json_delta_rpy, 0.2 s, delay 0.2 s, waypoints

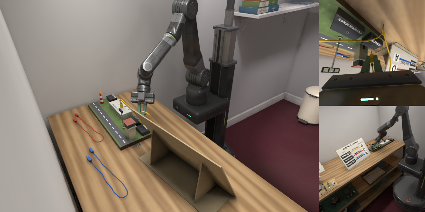R 563 160 100, 45 50 -73, -76 65 -3, 11. Base. Camera 947 947 690, -45 -72 -52, -83 55 -4

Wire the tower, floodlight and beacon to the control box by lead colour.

{"arm": {"position": {"x": 0.7, "y": 0.8, "z": -14.2}, "rotation": {"roll": 1.9, "pitch": 0.8, "yaw": -0.1}, "grip": 0.00}, "base": {"forward": 0.3, "left": -0.2, "turn_left": 0.0}}
